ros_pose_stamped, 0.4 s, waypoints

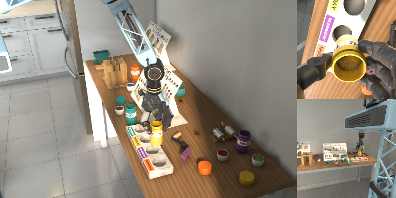R 679 -320 170, 0 -1 -100, 98 19 0, 52, tips 0 -35 176, 30 27 177, 0 40 179, -30 27 177. Base. Camera 144 -1331 969, 39 78 -50, 89 -46 -3
pose: {position: {x: 0.6788, y: -0.3198, z: 0.1699}, orientation: {x: 0.638, y: 0.770, z: -0.002, w: 0.004}}
gripper: {position: 0.0516}
thumb: {thumb_x: 0.0000, thumb_y: -0.0347, thumb_z: 0.1755}
index: {index_x: 0.0303, index_y: 0.0266, index_z: 0.1767}
middle: {middle_x: 0.0000, middle_y: 0.0403, middle_z: 0.1789}
ring: {ring_x: -0.0303, ring_y: 0.0272, ring_z: 0.1768}
base: {forward: 0.0000, left: 0.0000, turn_left: 0.000}

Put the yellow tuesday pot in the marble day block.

pose: {position: {x: 0.6761, y: -0.2262, z: 0.1763}, orientation: {x: 0.732, y: 0.682, z: -0.002, w: 0.001}}
gripper: {position: 0.0367}
thumb: {thumb_x: 0.0000, thumb_y: -0.0210, thumb_z: 0.1721}
index: {index_x: 0.0303, index_y: 0.0255, index_z: 0.1765}
middle: {middle_x: 0.0000, middle_y: 0.0213, middle_z: 0.1749}
ring: {ring_x: -0.0303, ring_y: 0.0244, ring_z: 0.1760}
